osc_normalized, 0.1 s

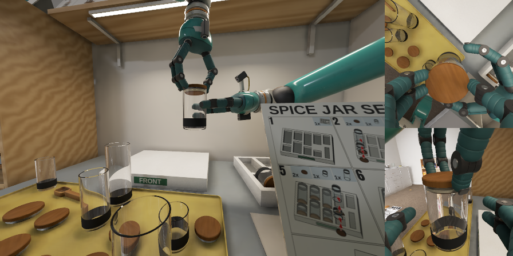R 517 -84 267, 0 100 -9, 100 0 1, 93, tips 0 -56 146, 12 55 147, -12 55 147. L 517 -68 318, 0 2 -100, 40 -92 -2, 51, tips 0 33 144, 12 -34 146, -12 -35 146. Base. Camera 188 -13 237, 99 -14 -8, -14 -99 0

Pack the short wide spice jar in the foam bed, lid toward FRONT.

[0.000, 0.000, 0.000, 0.000, 0.000, 0.000, -0.26, 0.000, 0.000, 0.000, 0.000, -0.017, 0.000, 0.000, -0.016, 0.000, 0.000, 0.000, 0.000, 0.000, 0.000, 0.000, 0.43, 0.000, 0.000, 0.000, 0.000, 0.000, 0.000, 0.000, 0.000, 0.000, 0.000, 0.000, 0.000]
